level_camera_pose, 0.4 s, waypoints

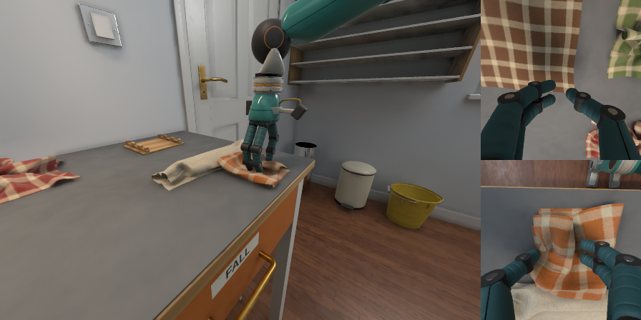R 51 152 371, -2 100 -2, -56 -3 -83, 56, tips 0 -38 145, 12 35 146, -12 35 146. L -445 77 9, 0 100 1, -79 -1 62, 14, tips 0 16 145, 12 -15 146, -12 -15 147. Base. Head -52 22. Camera 349, 0 38 93, 100 0 0
R513538343498600498444497417056t500500500i500500500m500500500 L389519252500600501421499562014t500500500i500500500m500500500 B500500500 E500500

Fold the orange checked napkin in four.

Rt500501500i500501500m500501500
